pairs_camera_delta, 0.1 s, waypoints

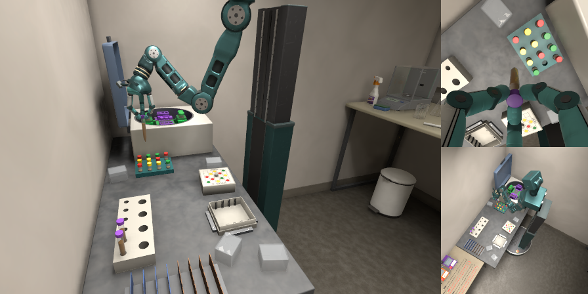R -325 -131 996, -3 91 41, 71 -27 65, 15, tips 0 -16 152, 14 8 152, -14 8 152. Base. Camera 610, 3 -91 -42

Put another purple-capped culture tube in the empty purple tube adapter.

position x=-9 y=-61 z=+82 rotation rx=-0.3 ry=+6.1 rz=+2.8 grip=-14 thumb thumb_x=+0 thumb_y=+8 thumb_z=-4 index index_x=-11 index_y=-7 index_z=-6 middle middle_x=+11 middle_y=-7 middle_z=-6 | base forward=+0 left=+0 turn_left=+0.0
